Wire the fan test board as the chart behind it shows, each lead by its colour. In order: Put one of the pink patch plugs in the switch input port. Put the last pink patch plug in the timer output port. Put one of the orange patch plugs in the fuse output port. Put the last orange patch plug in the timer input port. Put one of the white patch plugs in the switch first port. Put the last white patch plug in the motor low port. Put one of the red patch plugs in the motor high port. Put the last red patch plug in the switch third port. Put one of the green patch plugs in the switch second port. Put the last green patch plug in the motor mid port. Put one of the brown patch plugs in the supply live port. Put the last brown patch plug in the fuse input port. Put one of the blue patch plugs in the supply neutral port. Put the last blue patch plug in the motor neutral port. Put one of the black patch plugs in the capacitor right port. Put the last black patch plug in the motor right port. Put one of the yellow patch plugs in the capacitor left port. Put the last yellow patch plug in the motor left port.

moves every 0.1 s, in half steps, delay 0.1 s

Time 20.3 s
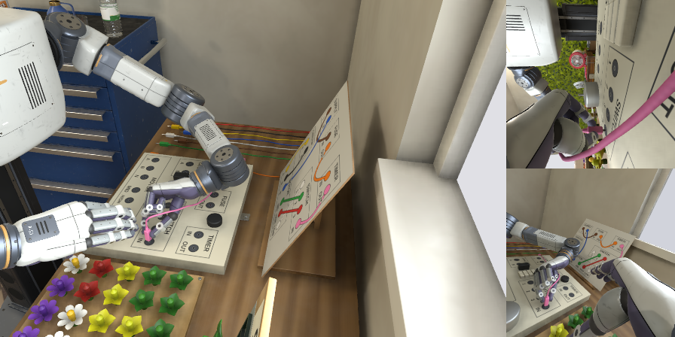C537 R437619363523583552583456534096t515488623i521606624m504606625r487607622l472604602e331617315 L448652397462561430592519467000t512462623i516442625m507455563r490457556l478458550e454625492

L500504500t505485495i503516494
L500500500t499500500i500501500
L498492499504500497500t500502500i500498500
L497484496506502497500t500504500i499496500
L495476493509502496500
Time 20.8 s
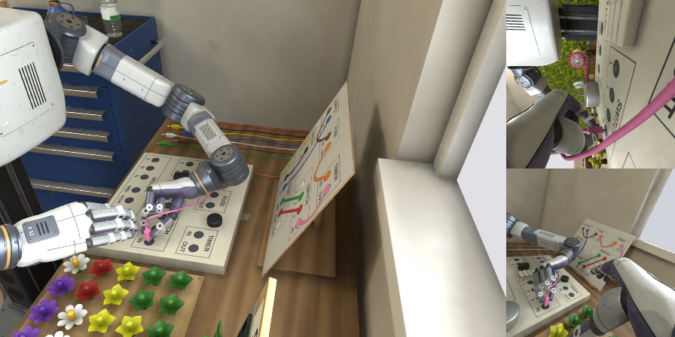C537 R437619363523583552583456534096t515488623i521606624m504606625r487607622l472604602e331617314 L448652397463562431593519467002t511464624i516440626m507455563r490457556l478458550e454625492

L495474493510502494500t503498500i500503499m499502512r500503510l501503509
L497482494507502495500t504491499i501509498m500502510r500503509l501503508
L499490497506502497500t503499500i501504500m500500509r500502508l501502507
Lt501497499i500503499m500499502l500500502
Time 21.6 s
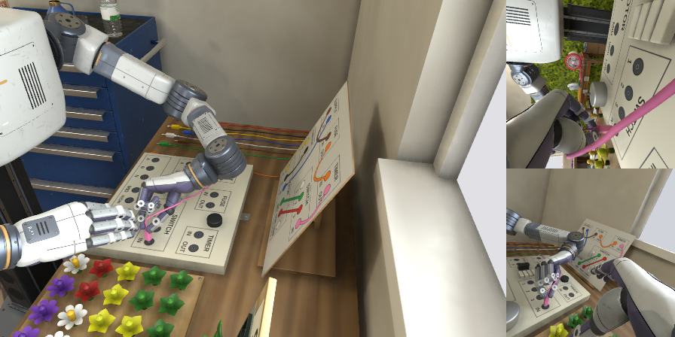C537 R437619363523583552583456534096t515488623i521606624m504606625r487607622l472604602e331617314 L447647396464568436593518467000t515461623i516444624m507457572r490459563l479461557e456621489

L503508499t501491497i501508497m500500497l500500498
L503510499t502490497i502510497m500500497r500500497l500500498
L503512499t503488496i502512496m500500497l500500498
L503516499t503487495i502514494m500500497r500499497l500499498
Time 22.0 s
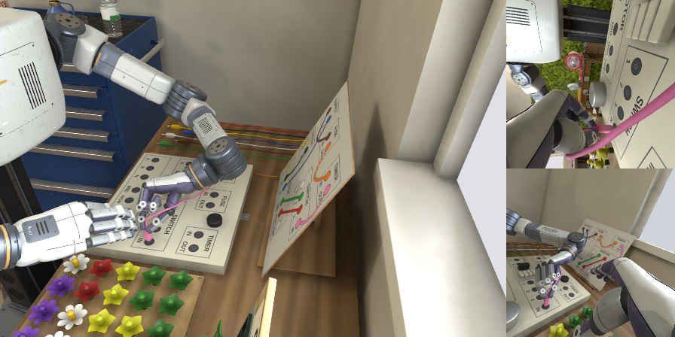C537 R437619363523583552583456534096t515488623i521606624m504606625r487607622l472604602e331617314 L447648396464568436593518467000t514459623i516443624m507456568r490459560l479460554e456621489

L503518499t504485494i503517493m500500497l500499498
L504520500m500500497r500499498
L505520498m500499498r500499498l500499499
L507522499l500499499
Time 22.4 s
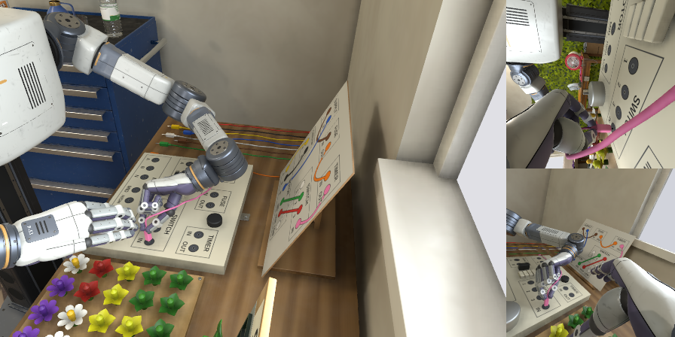C537 R437619363523583552583456534096t515488623i521606624m504606625r487607622l472604602e331617315 L447648396464568436593518466000t512457622i516442625m507456564r490459557l478459552e455622488

hold
L505522498
L504522497
L503522499
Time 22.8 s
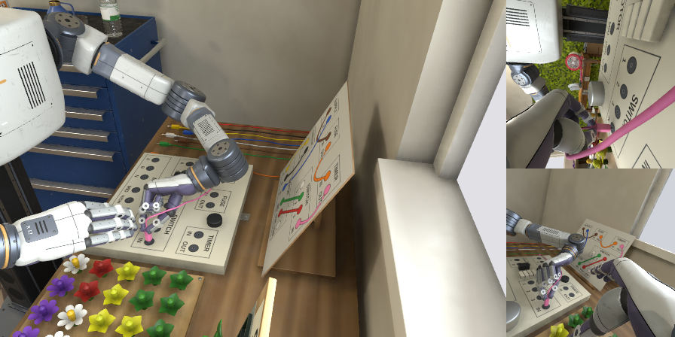C537 R437619363523583552583456534096t515488623i521606624m504606625r487607622l472604602e331617315 L448649396463567436592518466000t512456622i516441625m507455563r490458556l478458551e455622488

L500522500
hold
hold
hold
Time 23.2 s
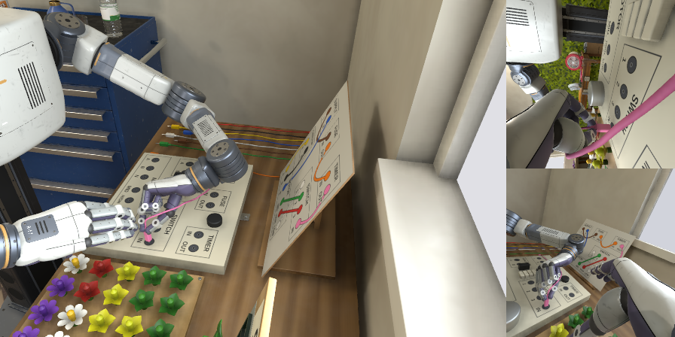C537 R437619363523583552583456534096t515488623i521606624m504606625r487607622l472604602e331617315 L447649396463567436592518466000t511456622i516442625m507455563r490458556l478458551e455622488

L504522500
hold
L505522498
L506524497
hold
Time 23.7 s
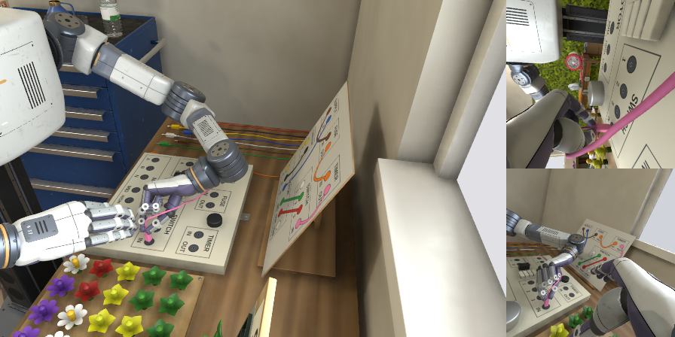C537 R437619363523583552583456534096t515488623i521606624m504606625r487607622l472604602e331617315 L447649395463567436592518466000t511456622i516441625m507455563r490458556l478458551e455622488

L505520498
hold
hold
hold
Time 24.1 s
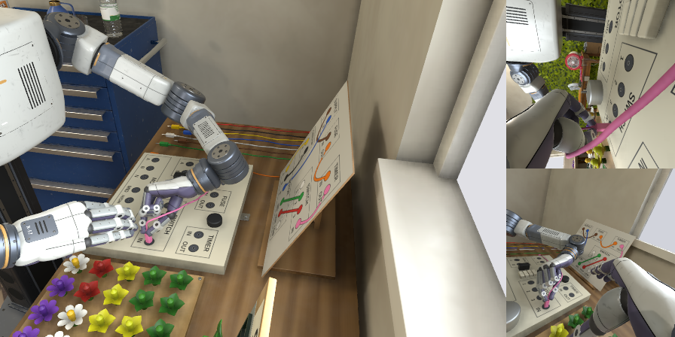C537 R437619363523583552583456534096t515488623i521606624m504606625r487607622l472604602e331617314 L448650395463567436592518466000t512456622i516441625m507455563r490458556l478458551e455622487

hold
L503516502t505490496i503517493r499499500l500500501
L503514502t504499500i501508497m500500503r500501504l501502502
L502508501t503510502i500498500m500503506r500502508l500501504
L503500504t503514502i499494500m500501506r500501505l500502505e505492507
L504484505504498497500t503517502i499491500r500500503
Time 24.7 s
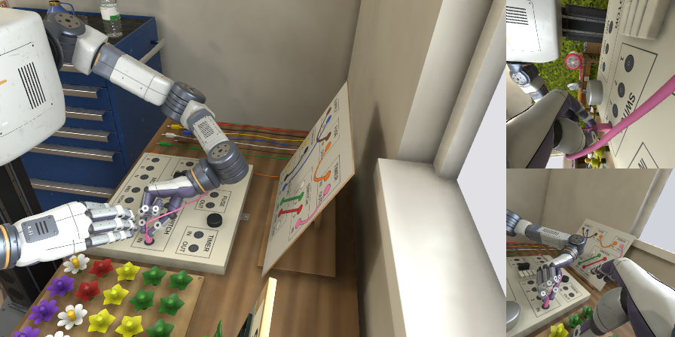C537 R437619363523583552583456534096t515488623i521606624m504606625r487607622l472604602e331617314 L448650395464568436593518467000t513462623i516440625m507457568r490460562l478460554e455622487

L504466509506500497500t501511501i499492500m499500502r500500502l500500502
L509452521513500493500t500505501i500497501m499500502l501500502
L514448536518502489500m500500502r500500502
L527448559522502485500i500502500m500500502r500500502l501500502
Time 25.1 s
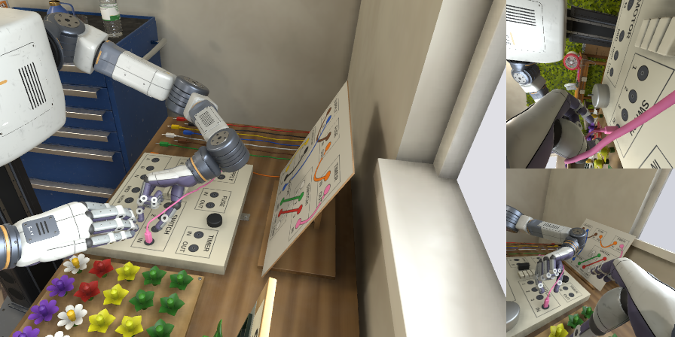C537 R437619363523583552583456534096t515488623i521606624m504606625r487607622l472604602e331617314 L449643398467573441593517468016t515475625i515431626m506457571r490459564l478461558e457618489

L533454580528504483500m500500502e523446545
L540460600530504483500t500500499m500500502l500500501e521442557
L544464614531502481500t500499500e517444564
L547472616531500481500t500499500e514432570
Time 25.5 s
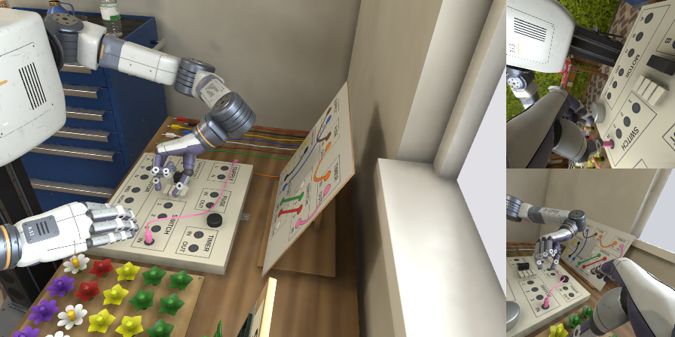C537 R437619363523583552583456534096t515488623i521606624m504606625r487607622l472604602e331617314 L457634416475587457594511469014t515474624i515433625m506457573r490459566l479461559e462607497

L550478615533498482500m500499501e511414570
L556484614532496484500e506412563
L562490615531494485500e499414559
L565496610529490489500e494424552
